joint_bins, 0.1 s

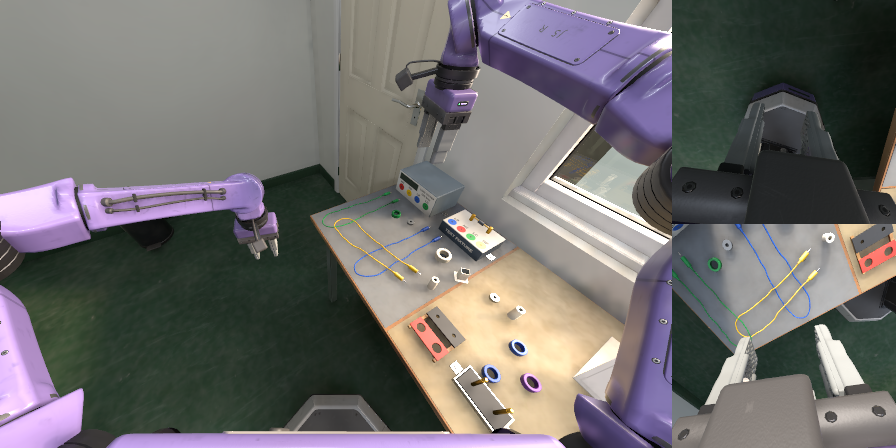R joints 138 19 47 57 97 122 -117, 583 -206 1144, -1 0 -100, -99 -14 1, 59. L joints 123 42 51 105 -46 -82 87, 499 193 885, 0 0 -100, 21 -98 0, 38. Torso joints 675. Base. Head 0 47. Camera 133 0 1390, 68 0 -73, 0 -100 0

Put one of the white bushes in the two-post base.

127 128 128 127 128 128 127 160 127 127 128 127 128 128 128 103 128 127 128 127 128 128
